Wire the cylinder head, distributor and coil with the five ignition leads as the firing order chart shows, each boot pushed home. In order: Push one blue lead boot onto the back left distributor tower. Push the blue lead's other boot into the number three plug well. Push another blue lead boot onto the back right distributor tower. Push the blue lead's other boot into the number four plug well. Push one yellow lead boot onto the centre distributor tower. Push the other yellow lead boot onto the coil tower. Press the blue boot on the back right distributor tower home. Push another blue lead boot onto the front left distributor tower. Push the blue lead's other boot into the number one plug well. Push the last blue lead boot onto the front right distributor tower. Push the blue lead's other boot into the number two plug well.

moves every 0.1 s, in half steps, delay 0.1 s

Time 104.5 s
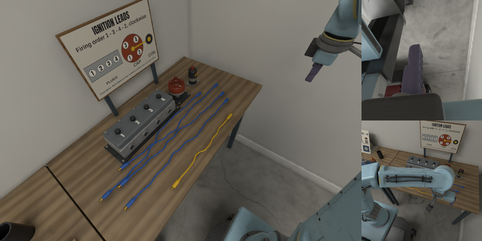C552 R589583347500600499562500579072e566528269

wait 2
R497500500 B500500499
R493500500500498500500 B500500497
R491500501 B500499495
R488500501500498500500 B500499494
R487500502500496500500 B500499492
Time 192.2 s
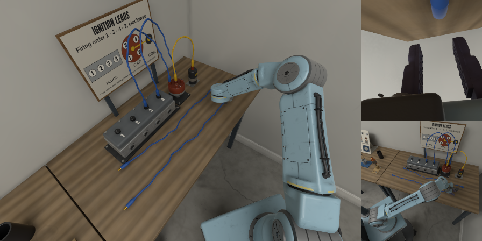C552 R559667417547570554424500565026e574577343

R490536507
R495532503
R498524501
R502512499
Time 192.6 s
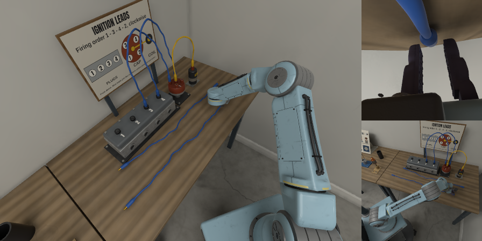C552 R558674418547570554424500565023e572582346

hold
R500500500
R500500500498500501477
hold
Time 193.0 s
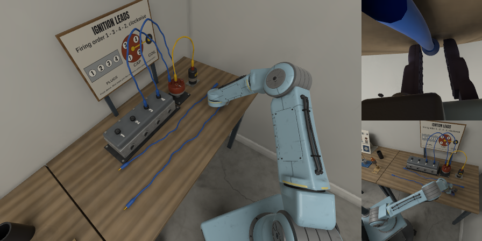C552 R558675418547570554424500565023e572583346

hold
hold
hold
hold
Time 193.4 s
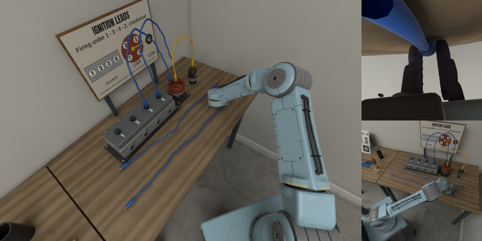C552 R558675418546570554424500565014e573583346

hold
hold
R494476499e505488494
R490454500500502503500
R483446497501510512500
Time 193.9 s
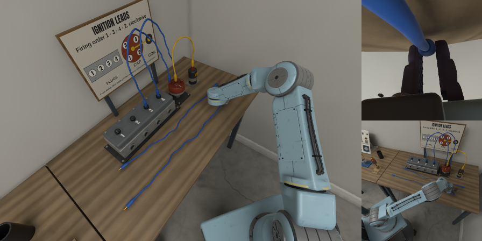C552 R557670418546571554424500565014e573580345

R478450496502518520500
R475458496501522526500
R475464496501522529500
R475472496501522529500
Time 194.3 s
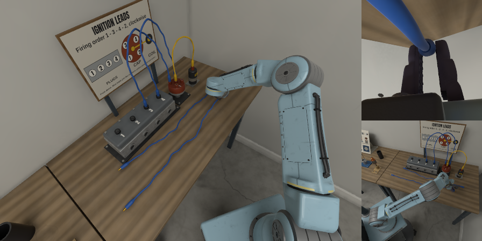C552 R551661417540578548436486576014e575575342

R472472495501524529500
R469472498500524527500e513498498
R468472496501522526500
R468476496502522528500
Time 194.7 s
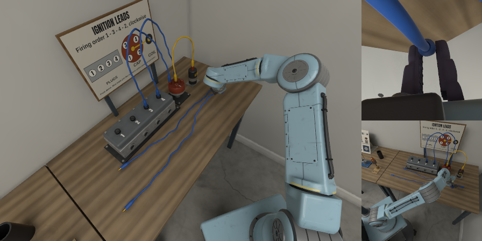C552 R545655416531585542455474586014e578574341

R465476495501522529500
R466476497501522529500
R464476498502524528500
R460478496501524526500
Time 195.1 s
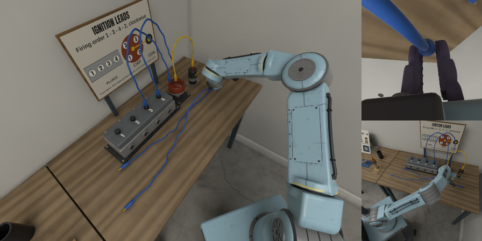C552 R537649416519590539478465591014e579573340

R459480497500522527500
R462480498501522529500e510508503
R462482498501522529500e512510504
R459482497501522529500
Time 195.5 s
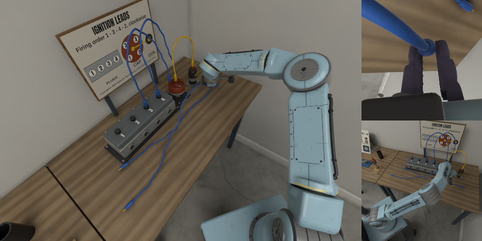C552 R528645415507592538502462593014e580574341

R457484498501524529500
R460484499501524529500
R460486499502522528500
R460486499502522528500
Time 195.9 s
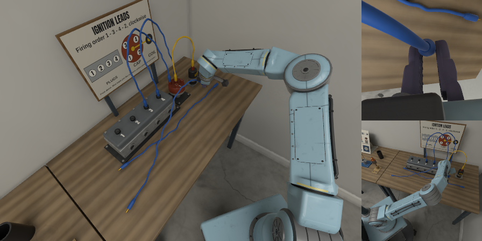C552 R519641415493592539526464590014e581575341

R460488502501522529500
R460490502501522529500e506514508
R462492502502522528500e506514508
R464492501502524528500e503512505
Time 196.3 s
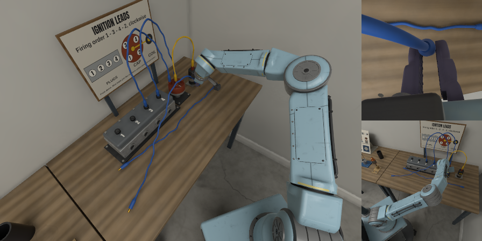C552 R511639415483589541545470584014e581577342

R462492502501524529500
R466494504500522527500
R466494504501522529500
R467494506501522529500
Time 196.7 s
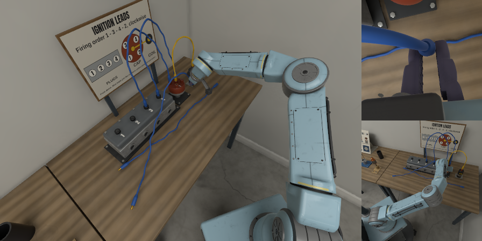C552 R502638416471583547567483572014e581580344

R470496506502522528500
R469500507501522526500
R468500510502518523500
R470504516502514516500
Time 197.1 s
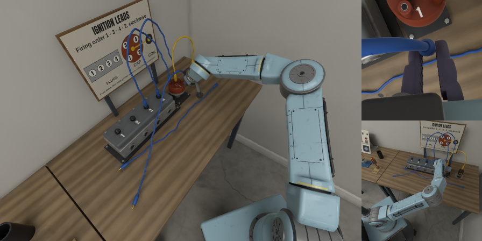C552 R495637418463576553580497560014e580582345

R472506520501508509500
R480504514
hold
R502500499498500501500
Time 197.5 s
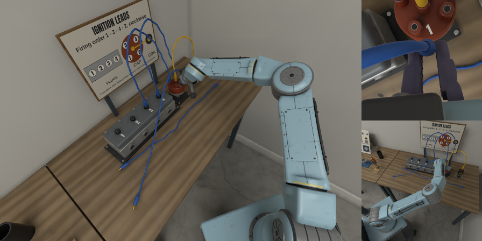C552 R491638421462574555582499557014e576584346

hold
R500500500500500500500
hold
hold
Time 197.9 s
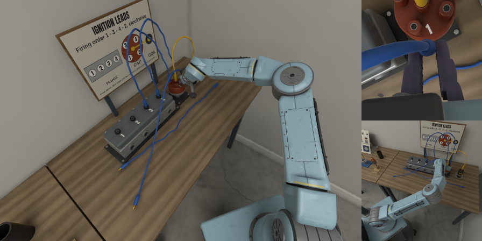C552 R491638421462574555582500557014e576584346

hold
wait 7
R486498508
R472496515501500502500e475516510
R464498518504500502500e471520511
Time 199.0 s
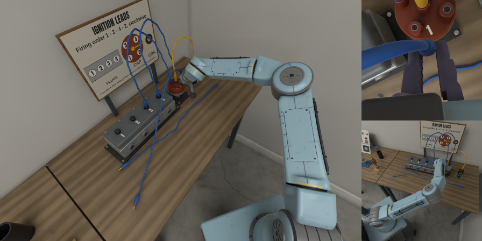C552 R489638422462574555582500557014e573586347

R468500517505500504500
R476508512
R487512506501500502500
R496512505501502502500
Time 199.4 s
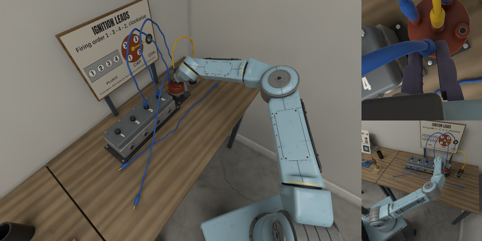C552 R483639425460572557582500558014e569589349

R498514501
R499518498
R499526498
R500538503
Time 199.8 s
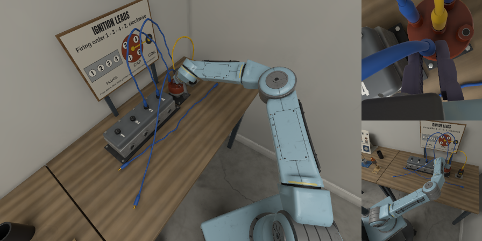C552 R483641425461571558582500557014e569590349

R498540501
R500538503
R500528503
R498514501
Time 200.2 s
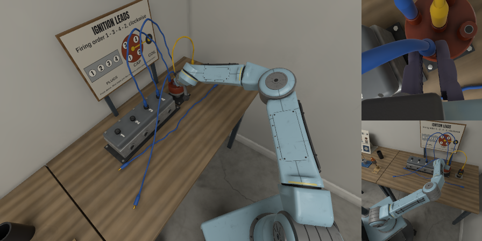C552 R483644425460570559582499557014e569591350

R498500501
R498498501
hold
hold
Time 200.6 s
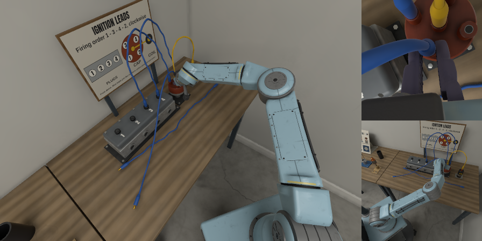C552 R483644425460572557582500557014e568590349

hold
hold
R498498501500498500510
R498498501500498500508
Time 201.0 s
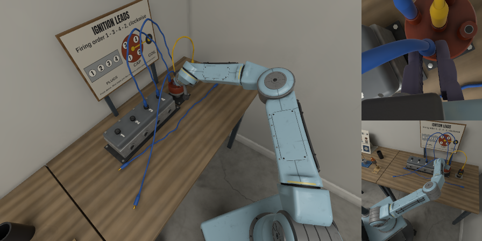C552 R483644425460572557582500557015e568590350

hold
hold
R504496495
R511484478e521482492
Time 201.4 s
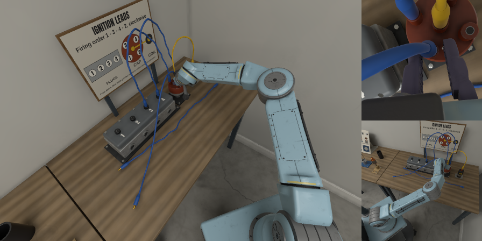C552 R483643425460572557582500557022e569590349

R516474457497502500500e528466485
R511478443488506496500e517460483
R501486438478508496509e502466486
R496496442469510495500e490476490
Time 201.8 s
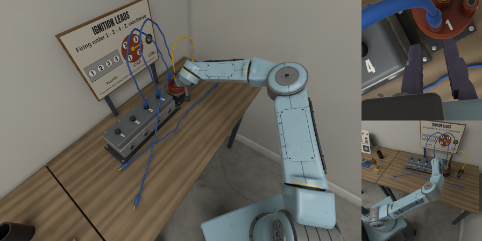C552 R485638413463577552584504554024e573582346

R492502444465512493500e481486494
R486504442465512493500
R482506437465512493500
R479510432465512493500
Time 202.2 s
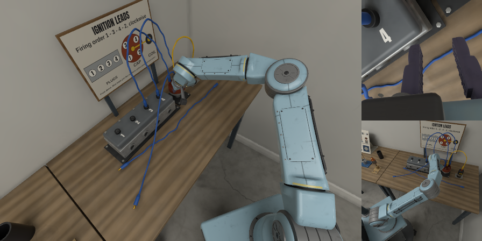C552 R483639401472590534589512544031e568579345

R475512427465512493500
R472512419467512494500
R470512416467512494500e471504501
R467514411465512493500e468512503
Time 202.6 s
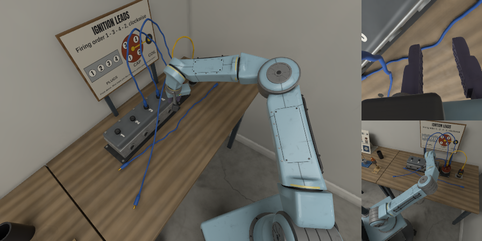C552 R477642383478597513593517531031e562578344

R463518406465512493500
R461518403467512494500
R460518401467512494500
R461518400467510494500e466522507
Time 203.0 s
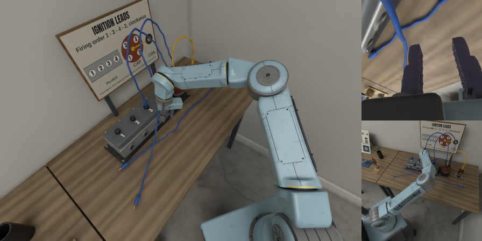C552 R469645362483598490597518518031e554580344

R460520398467510494500e467528509
R458520400467510494500e466530507
R460520401468512493500e466532507
R460518401469512495500e466534507
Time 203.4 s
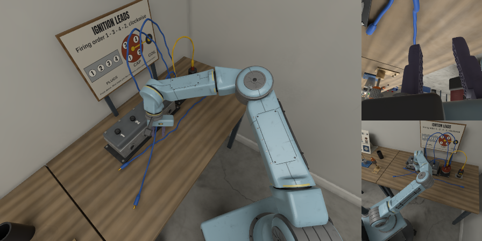C552 R460649340486594468599516505031e547587346

R460518401469510495500e466540507
R461520400469510495500
R462520404469512495500
R464520403467512494500
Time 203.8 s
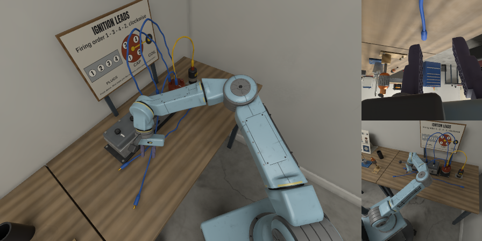C552 R451654318486584448599512493031e538595347

R463522406467512494500e465562505
R464522411467512494500e469566505
R467522415468512496500e470564502
R471526420470510496500e470562499
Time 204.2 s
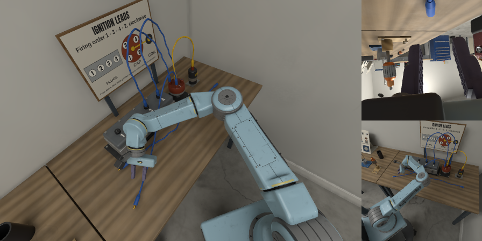C552 R444658298484570430598504481031e531609348

R474530432478508496500e470558496
R480534451487506499500
R488530469
R496516488498500501500
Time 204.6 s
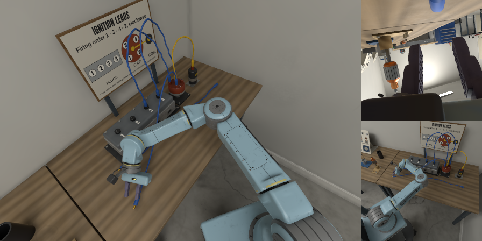C552 R439665287482562423597500477031e526618347

hold
hold
R510510500499500498491
R518522497497498500500
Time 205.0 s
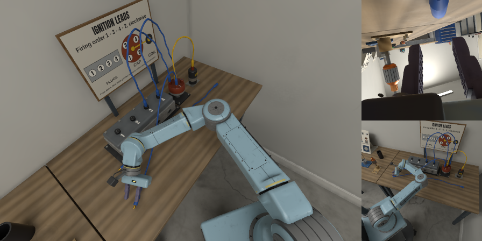C552 R439666286482562423597500478031e525619347

R516532498
R510536498498498501500
R506530498498498501500
R502524499e501522502
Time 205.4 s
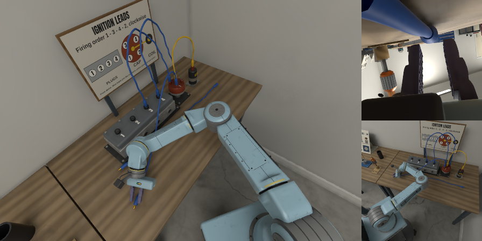C552 R443673286483560422598500479022e527624348

R500512500
hold
R500500500
R500502500500500500478
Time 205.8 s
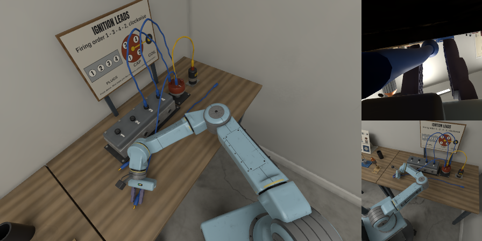C552 R443675286483560422598500479022e527626348

R500500500
hold
hold
hold
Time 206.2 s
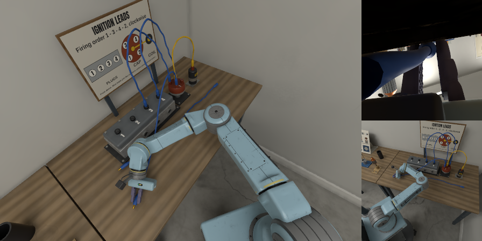C552 R443675286483560422598500479015e527626348

hold
R500476503
R499452508504498502500
R498442518513492505500
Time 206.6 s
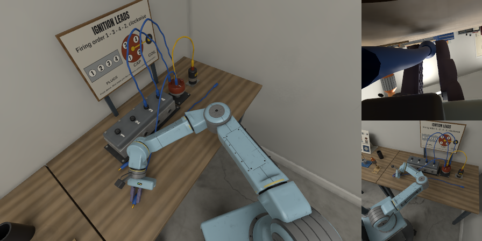C552 R442670287483561422598501480015e528621348

R498444526523486508500e494432492
R496452530529484509500e495430489
R498462531531484510500e492432486
R497466534532484511500e497436485
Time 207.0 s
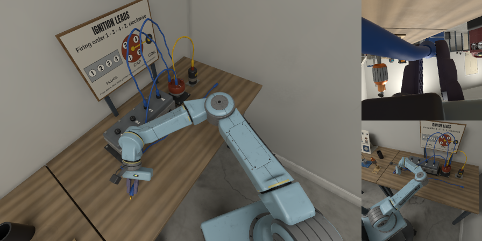C552 R442660292487572432599509490015e527610346

R497466537531482512500
R495468538530482511500
R493470539532484511500
R494470541532484511500
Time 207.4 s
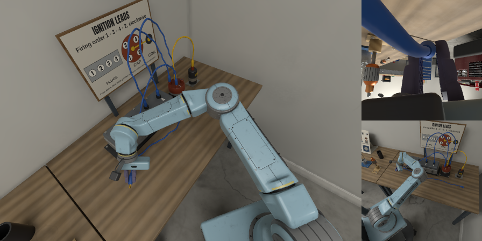C552 R441652301487587452598519509015e526593342

R494470543532484511500
R493474546531484510500
R493476546531482510500e504464485
R492476547531482512500
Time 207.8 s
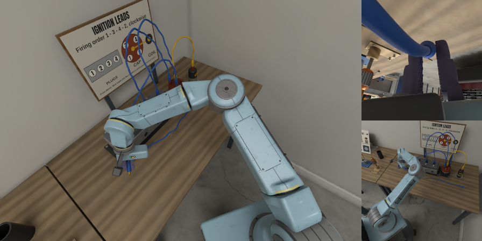C552 R440647310485594469594523525015e526585338

R491476550531484512500
R491478550532484511500
R489482547532484511500
R489484547532484511500
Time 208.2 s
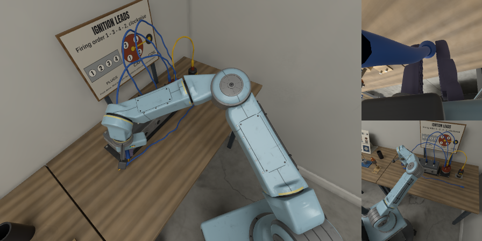C552 R437642322478597493587523545015e528576334

R489484547530484511500e508482494
R489486547531482512500e509486496
R489488547531482512500e508486494
R488490542532484511500e507486493
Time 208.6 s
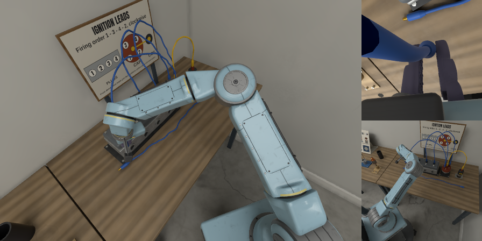C552 R435639332470595512578518560015e530572333

R488492542532484511500
R486494539531484512500
R486494539531484512500
R485496538530484511500
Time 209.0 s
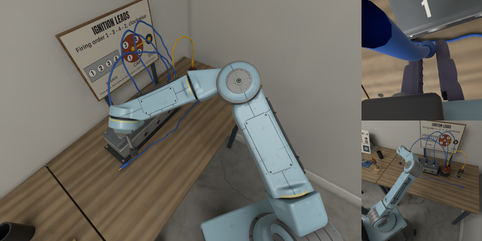C552 R432637340460588527569509572015e531571332

R484498536527486510500
R478502535519490506500
R477506533510494503500
R485506520504498502500
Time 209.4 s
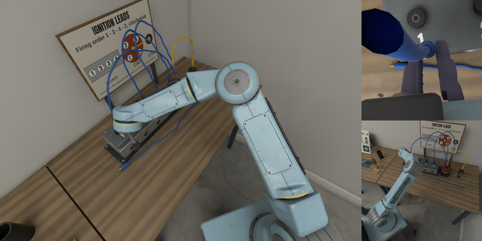C552 R427638349452580537561500579014e529571332

hold
hold
hold
hold
